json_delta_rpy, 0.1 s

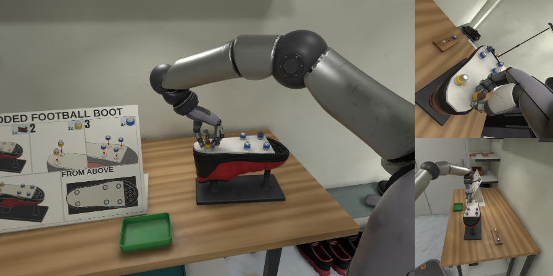R 527 -108 184, 0 0 -100, -62 -79 0, 15, tips 12 25 105, 20 54 106, 6 52 106, -8 34 55. Base. Camera 101 304 510, 64 -61 -47, -70 -72 0

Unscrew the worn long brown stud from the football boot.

{"arm": {"grip": 0.00, "thumb": {"thumb_x": 1.1, "thumb_y": 4.0, "thumb_z": -1.1}, "index": {"index_x": -1.0, "index_y": -1.0, "index_z": -0.3}, "middle": {"middle_x": -0.2, "middle_y": -1.7, "middle_z": -1.6}}}
